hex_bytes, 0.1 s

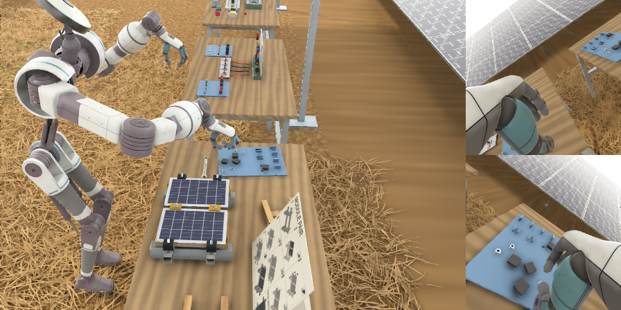R -13 1132 1701, 0 100 0, 100 0 0, 10, tips 24 37 133, 26 80 135, 9 55 93. L -298 942 2272, 0 100 1, -100 0 3, 40, tips 21 -28 153, 33 -89 155, 9 -88 155. Base. Camera 1232, 1 56 83, 100 -2 0

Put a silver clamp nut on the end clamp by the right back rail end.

9018968627FA801743E99800800800800800800800800800800800800800800800AA7800800800800800800800800800800800800
